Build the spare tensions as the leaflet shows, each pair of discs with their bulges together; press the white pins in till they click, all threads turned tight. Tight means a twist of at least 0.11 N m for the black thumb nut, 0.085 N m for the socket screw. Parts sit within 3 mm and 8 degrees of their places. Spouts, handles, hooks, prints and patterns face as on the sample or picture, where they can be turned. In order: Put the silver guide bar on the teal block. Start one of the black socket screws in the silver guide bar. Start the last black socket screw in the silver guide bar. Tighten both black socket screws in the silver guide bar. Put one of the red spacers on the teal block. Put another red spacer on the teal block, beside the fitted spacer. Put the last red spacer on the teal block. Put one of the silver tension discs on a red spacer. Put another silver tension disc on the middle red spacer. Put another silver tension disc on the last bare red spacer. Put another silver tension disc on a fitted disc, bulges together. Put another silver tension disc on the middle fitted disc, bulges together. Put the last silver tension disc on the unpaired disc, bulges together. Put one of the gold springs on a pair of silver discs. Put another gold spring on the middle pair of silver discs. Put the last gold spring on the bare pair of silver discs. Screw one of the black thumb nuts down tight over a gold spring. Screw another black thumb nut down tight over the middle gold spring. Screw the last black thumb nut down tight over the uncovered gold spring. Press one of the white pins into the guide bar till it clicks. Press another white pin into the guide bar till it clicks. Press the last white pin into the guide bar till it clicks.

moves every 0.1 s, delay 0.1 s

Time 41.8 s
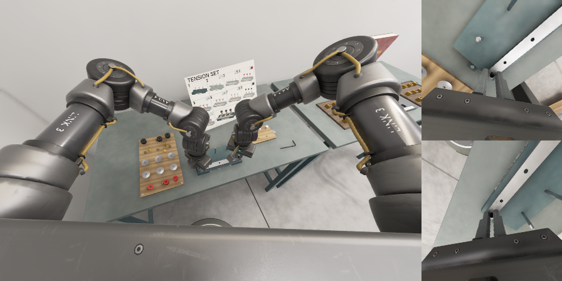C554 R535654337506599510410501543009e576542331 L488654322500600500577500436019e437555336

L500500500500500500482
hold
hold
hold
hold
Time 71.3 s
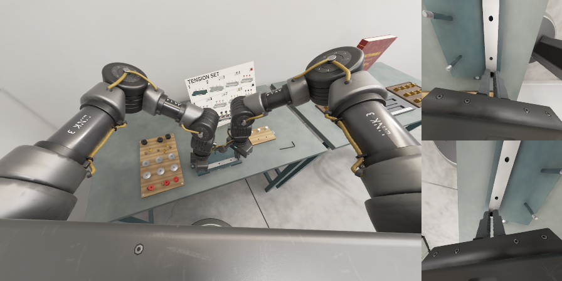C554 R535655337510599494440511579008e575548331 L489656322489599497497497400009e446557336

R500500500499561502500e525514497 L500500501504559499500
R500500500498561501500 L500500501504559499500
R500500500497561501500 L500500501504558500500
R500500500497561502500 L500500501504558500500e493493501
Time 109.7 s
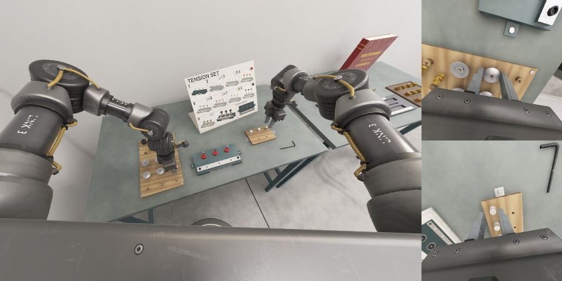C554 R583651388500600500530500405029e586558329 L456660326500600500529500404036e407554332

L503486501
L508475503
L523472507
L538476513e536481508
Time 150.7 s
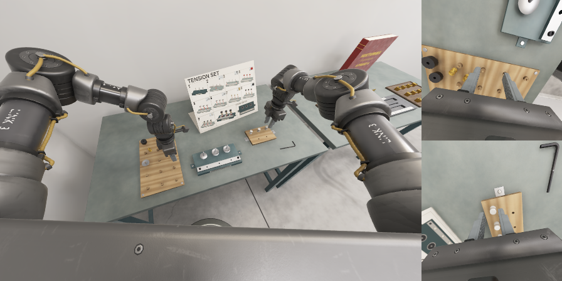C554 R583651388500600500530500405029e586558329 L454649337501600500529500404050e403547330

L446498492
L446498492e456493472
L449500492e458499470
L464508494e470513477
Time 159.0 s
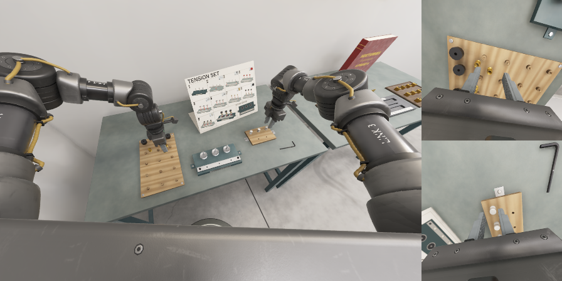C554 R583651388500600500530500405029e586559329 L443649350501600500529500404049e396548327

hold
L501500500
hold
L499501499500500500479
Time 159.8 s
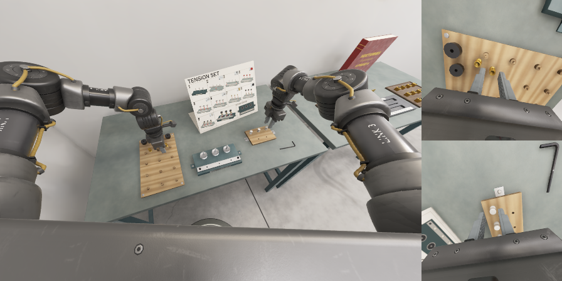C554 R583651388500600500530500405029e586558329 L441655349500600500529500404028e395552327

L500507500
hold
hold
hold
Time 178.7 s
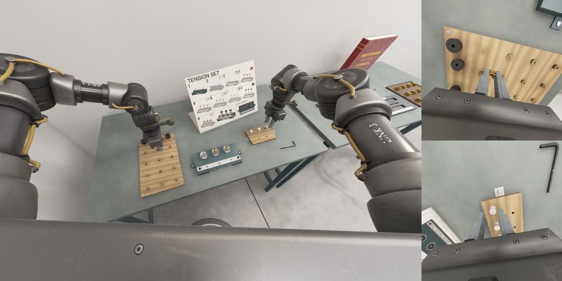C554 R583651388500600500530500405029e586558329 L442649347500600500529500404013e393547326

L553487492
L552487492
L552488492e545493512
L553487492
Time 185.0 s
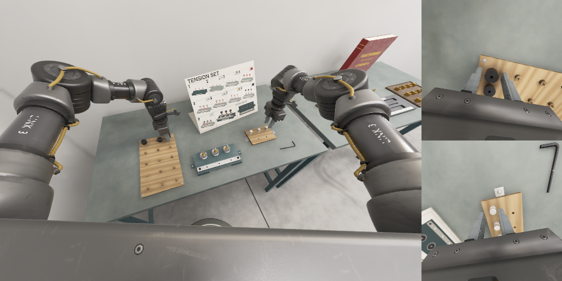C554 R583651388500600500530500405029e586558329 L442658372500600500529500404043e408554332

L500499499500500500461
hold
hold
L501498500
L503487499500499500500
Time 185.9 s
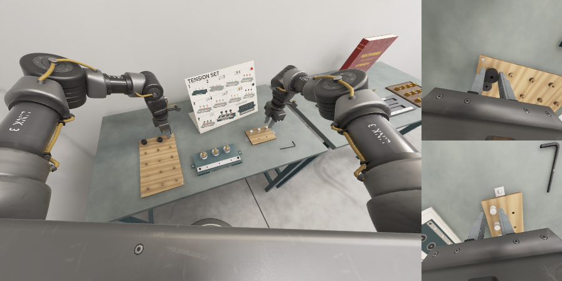C554 R583651388500600500530500405029e586558329 L447649370501600501535500406029e409549332

L553491485499484500500
L554494485499483500500
L553494484500483500500
L553494484500483500500
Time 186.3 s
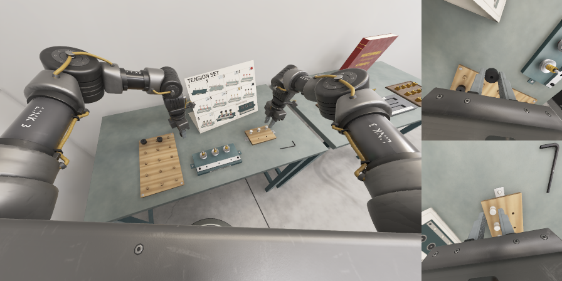C554 R583651388500600500530500405029e586558329 L468644364500600500557500418029e421548335

L554494484500484500500e542501503
L555494485500484499500e546493500
L554493486500483499500e546491498
L553493486500483500500
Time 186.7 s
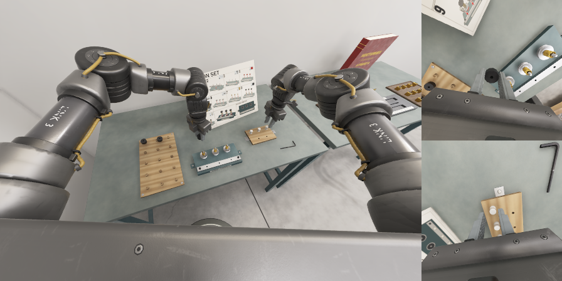C554 R583650388500600500530500405029e586558329 L491641357500600500575500433029e439548336

L553494484500483500500
L551495485500484500500
L546496487500486500500
L531501491500491500500
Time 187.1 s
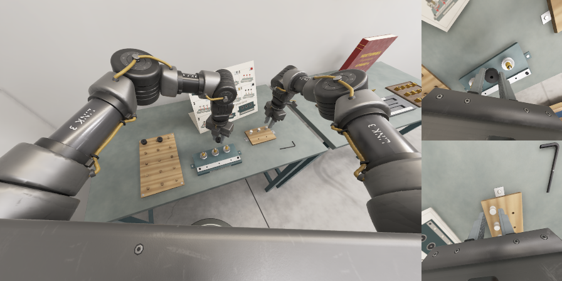C554 R583651388500600500530500405029e586558329 L513639351500600500589500454029e459549333

L515507496500496499500
L504510499
L500509500
L499505500
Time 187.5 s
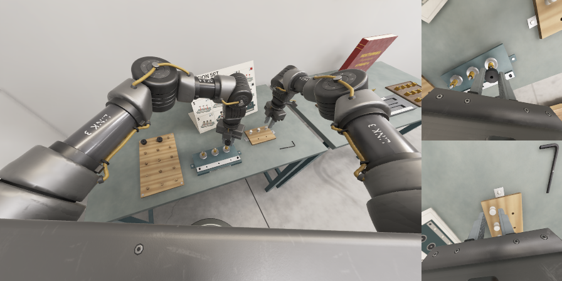C554 R583651388500600500530500405029e585558329 L522641349500600500592500462029e467552331

hold
hold
hold
L499502501
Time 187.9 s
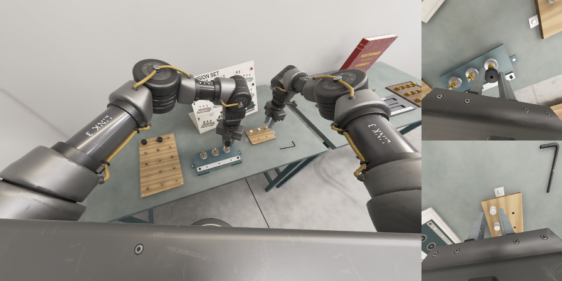C554 R583651388500600500530500405029e585558329 L522643349500600500592500462029e467553331

L499505502
L500507501
L500507500
L500505500
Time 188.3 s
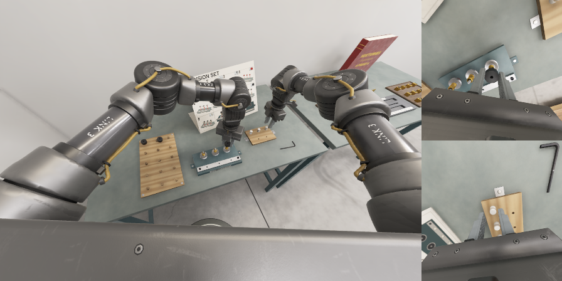C554 R583651388500600500530500405029e586558329 L522645349500600500592500461029e468554331

hold
hold
L500501500500522500500e503491500
L500501500500545500500
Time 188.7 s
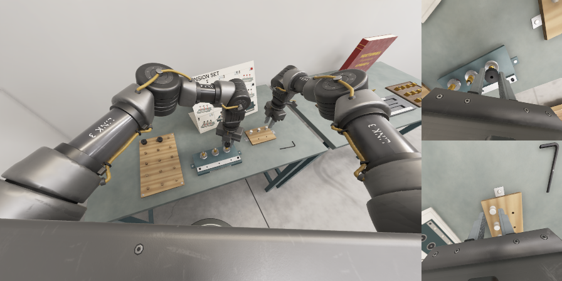C554 R583651388500600500530500405029e586558329 L522646349500600500592500462029e468555331

L500501500500556501500
L500501500500557501500
L500501500500558500500
L500501500501557500500
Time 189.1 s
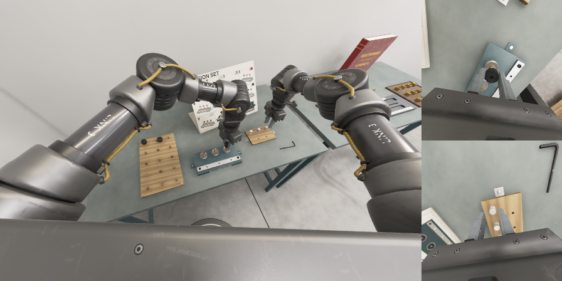C554 R583651388500600500530500405029e586558329 L522646349500600499543500410029e470549330

L500501500501556501500e503496499
L500501500500556501500e501503500
L500501500500556500500e501502499
L500501500500557500500e500500500
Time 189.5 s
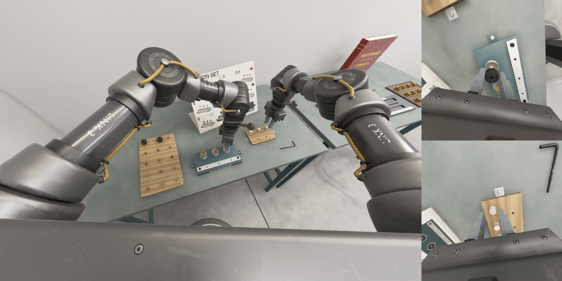C554 R583651388500600500530500405029e586558329 L522646349499600500463500407029e471547329

L500501500500557500500e500500500
L500501500500557500500e501502499
L500501500500557501500e501502500
L500501500500557501500e500500501
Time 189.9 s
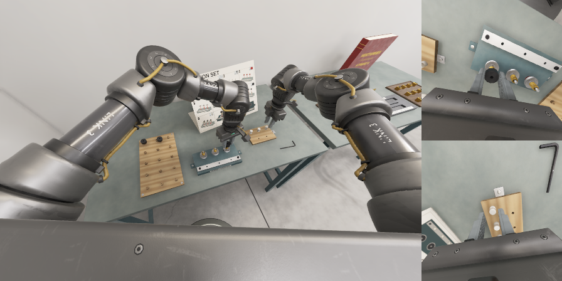C554 R583651388500600500530500405029e586558329 L522646349500600500407500464029e471547329

L500501500500557500500e499502500
L500501500500557501500e501499500
L500501500501557501500e502500499
L500501500500557500500e500500500
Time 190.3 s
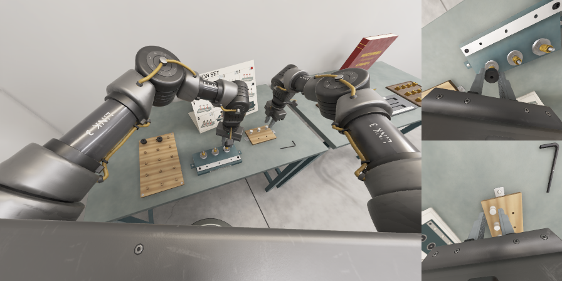C554 R583650388500600500530500405029e586558329 L522645349500600500410500544029e471546330

L501501500500557501500e500501501
L501501500501557501500e501500500
L501501500500557500500e500501500
L501501500500557500500e500501500
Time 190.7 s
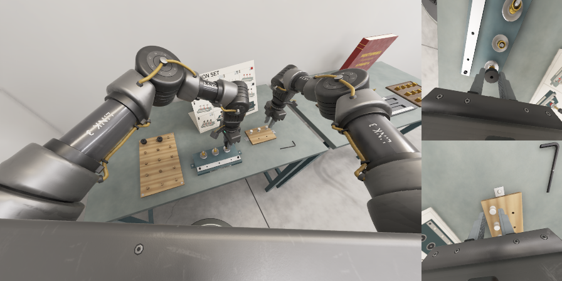C554 R583651388500600500530500405029e586558329 L522645349500600500472500596029e471546330

L501500500501557500500e499502500
L501500500500556501500e500501501
L501500500500557501500
L501500500500554500500
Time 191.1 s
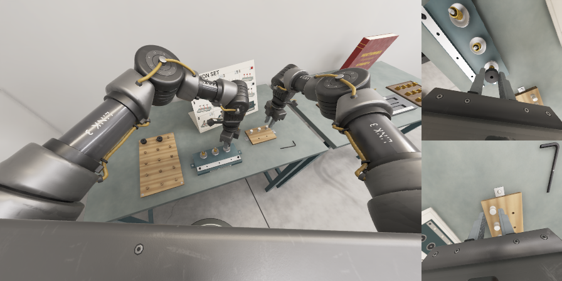C554 R583650388500600500530500405029e586558329 L522645349500600500552500586029e471546329

L501500500500534500500
hold
hold
hold
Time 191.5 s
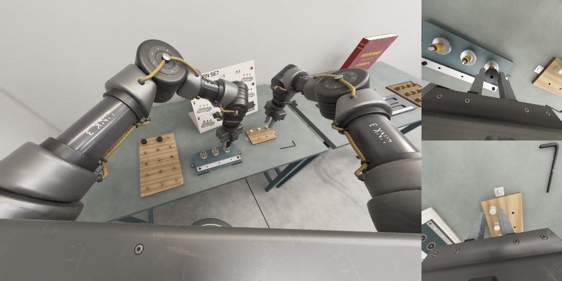C554 R583650388500600500530500405029e586558329 L522645349500600500587500549029e472543329

L501500500500500500510
L501500500500500500508
hold
hold
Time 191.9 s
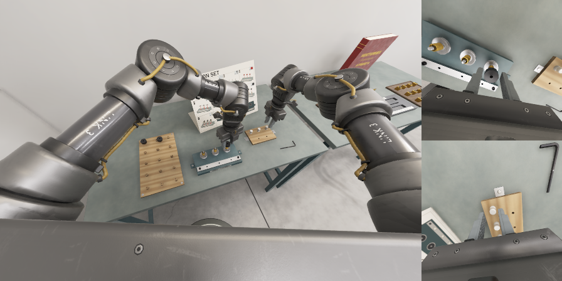C554 R583650388500600500530500405029e586558329 L522645349500600500587500549039e472543329

L499500500500496500500
L499500500500477500500
L499500500500456500500
L500500500500445500500
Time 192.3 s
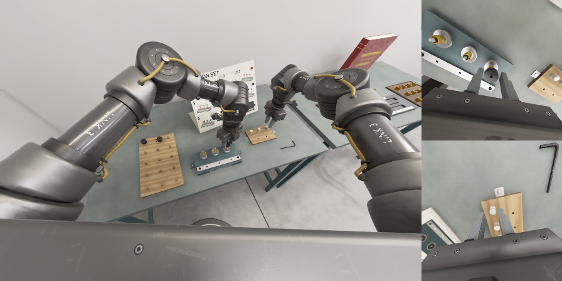C554 R583650388500600500530500405029e586558329 L522645349500600500574500567037e472544329

L500500500501443500500
L500500500501443500500
L500500499500444500500
L500500499500443499500e497510502
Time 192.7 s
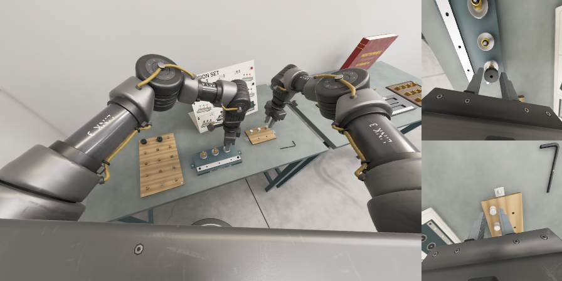C554 R583650388500600500530500405029e586558329 L522645349500600501502499600037e469550330

L499500500500443499500
L499500500500443500500e500502500
L499500500500444500500e502497500
L501499500500444500500e501500499
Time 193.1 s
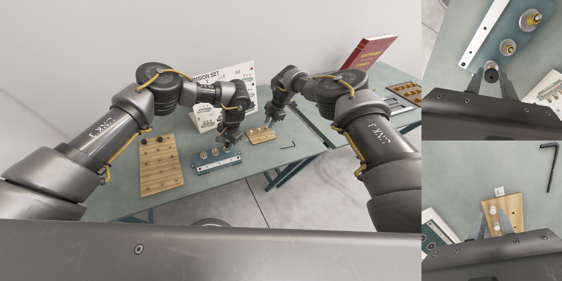C554 R583651388500600500530500405029e586558329 L522646349500600500428500569037e469555330

L500500499500443500500e501501500
L500500499500443500500e502499500
L500500500500443500500e502497499
L500500500500444499500e499500501
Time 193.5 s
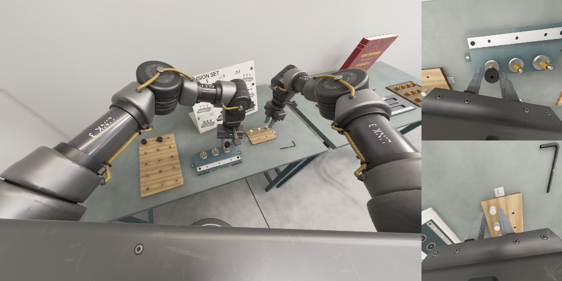C554 R583651388500600500530500405029e586558329 L522646349499600500400499493037e469554330

L500500500501444499500e498501501
L500500500500443500500e501501500
L500499500500443500500e502500500
L500500500500443500500e500501499
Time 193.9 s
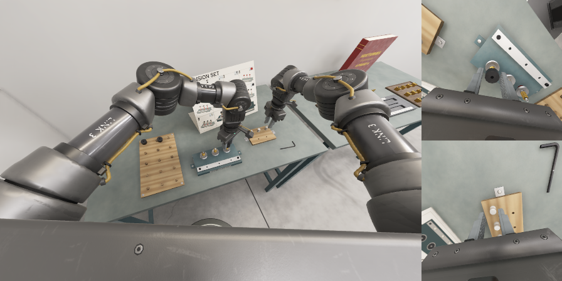C554 R583651388500600500530500405029e586558329 L522646349500600500437500423037e469554330

L500499500500443500500e500499499
L499500499500444499500e498500501
L500500499500444499500e499499501
L500500500500443500500e501499499
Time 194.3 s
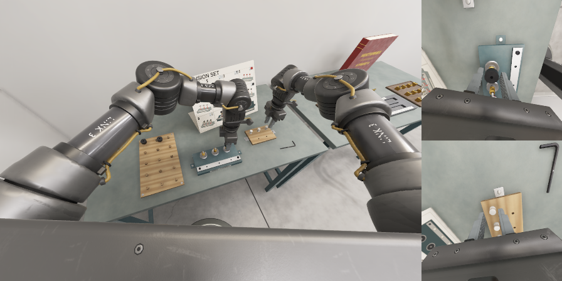C554 R583651388500600500530500405029e586559329 L522646349500600500514500401037e468554330

L499501500500447500500e500503500
L500499500500466500500
hold
L500501499500498500500
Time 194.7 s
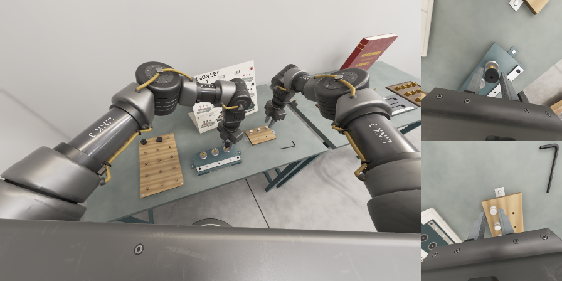C554 R583651388500600500530500405029e586558329 L522646349500600500568500427037e468554330

hold
L500500500
L500500500500500500463
hold
hold
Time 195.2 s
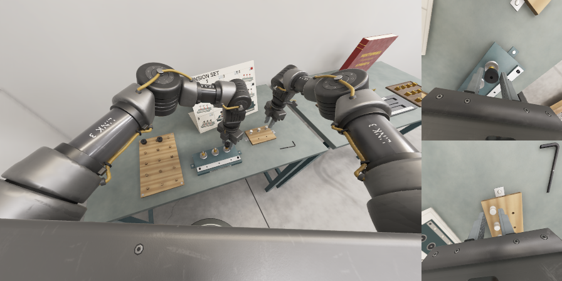C554 R583651388500600500530500405029e586558329 L522646349500600500569501427036e469555330

hold
L500500499500504500500
L500500499500523500500
L500500499500544500500e503486500
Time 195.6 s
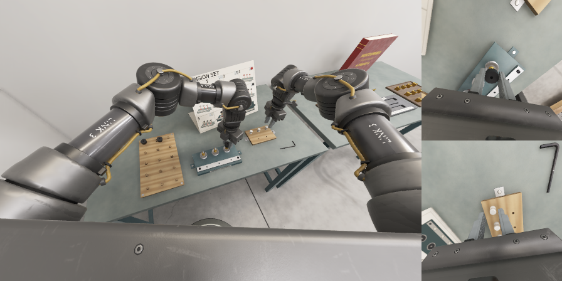C554 R583651388500600500530500405029e586558329 L522646349500600500567501426028e469555330

L500500499500555500500
L499500500500556500500
L499500500500557500500
L499500500500557501500
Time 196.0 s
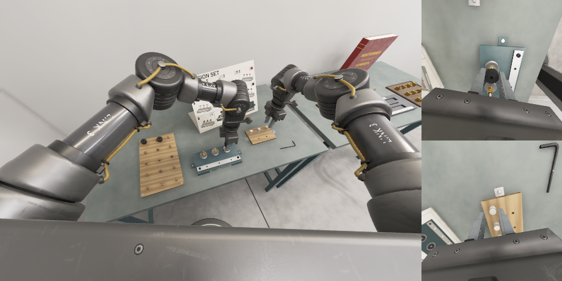C554 R583650388500600500530500405029e586558329 L522645349500600500503500400028e470549330

L499499500501557501500e502496499
L499499500501556500500
L500499501500556500500e500498500
L500499501500557500500e500502500
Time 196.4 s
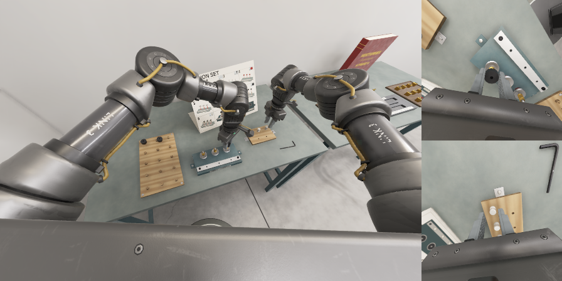C554 R583651388500600500530500405029e586558329 L522646349500600500428500431028e470546329

L500499501501557500500e498503501
L500499501501557500500e501500499
L500499501501557500500e501498499
L500499501501557500500e501499499
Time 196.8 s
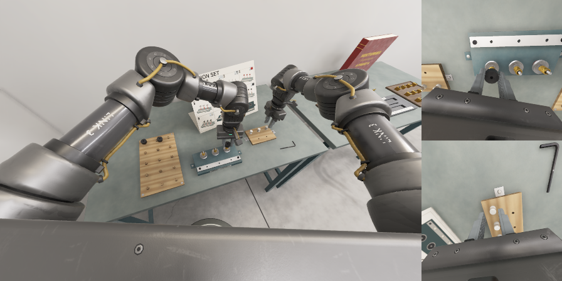C554 R583651388500600500530500405029e586558329 L522646349500600500400500506028e471547330

L501499501501556500500e500500500
L501499501501557500500e500500500
L501499501501557500500e502498499
L501499501501557500500e500500500
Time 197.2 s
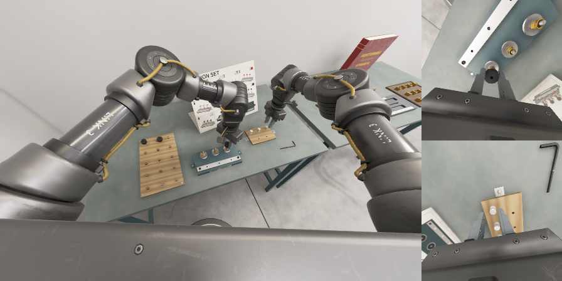C554 R583650388500600500530500405029e586558329 L522646349500600500437500578028e471546330

L501499500501557500500e501501499
L501499500501557500500e501500499
L501499500500557500500e502498499
L501499500500557500500e500501500
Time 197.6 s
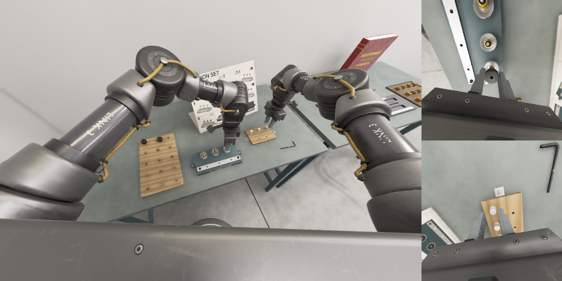C554 R583651388500600500530500405029e586558329 L521646349500600500515500599028e471546329

L502499500500557500500
L501499499500553500500
L501499499500535500500
hold
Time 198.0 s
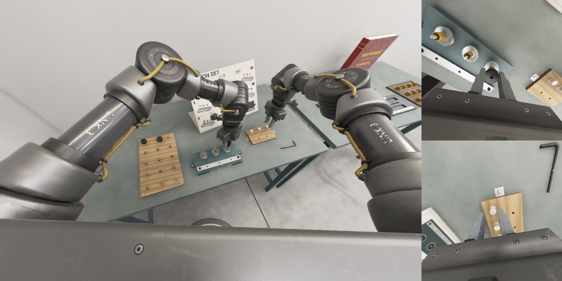C554 R583650388500600500530500405029e586558329 L522645349500600500582500558028e472543329

hold
hold
L501499499500500500510
hold
hold
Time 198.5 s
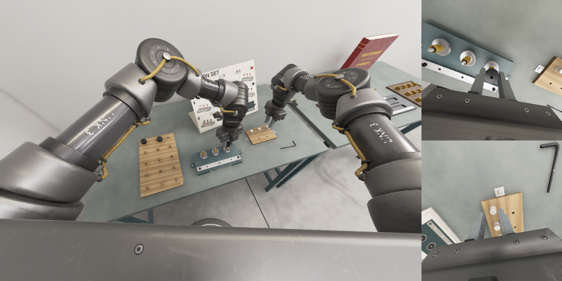C554 R583650388500600500530500405029e586558329 L522645349500600500588500548028e473542328

hold
hold
hold
L499500500500487500500
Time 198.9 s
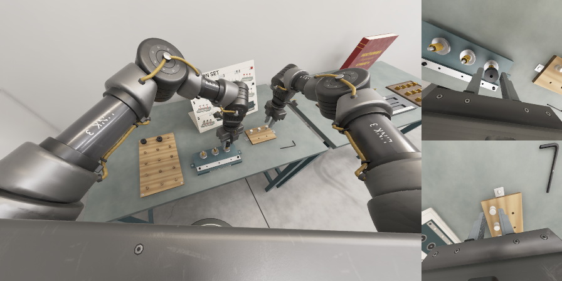C554 R583650388500600500530500405029e586558329 L522645349500600500588500548038e472542328

L500500500500465500500
L500500500500449500500
L500500500500444500500
L500500500500442500500
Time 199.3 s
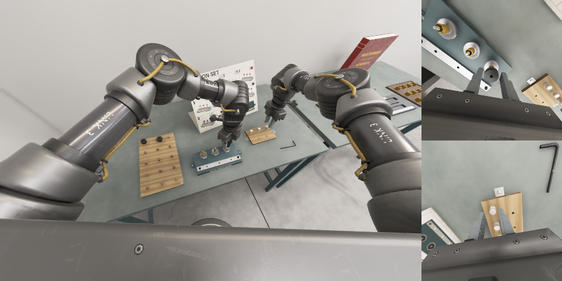C554 R583650388500600500530500405029e586558329 L522645349500600500560500580038e471546329

L500500500500442500500
L499500499500442500500
L499500500500443500500e496511501
L500500500500442500500e498504499
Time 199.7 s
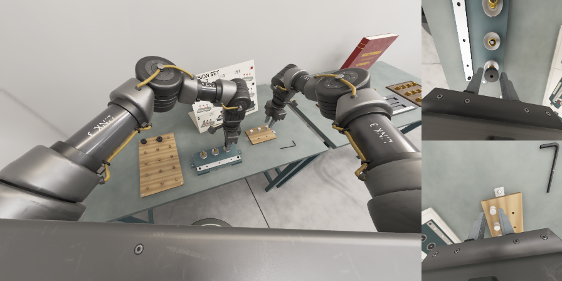C554 R583650388500600500530500405029e586558329 L522645349500600500481500598038e469552330

L500500500500442500500e501499500
L500500499501443500500e500498500
L500500499500443500500e500499500
L500500500500443500500e500501499
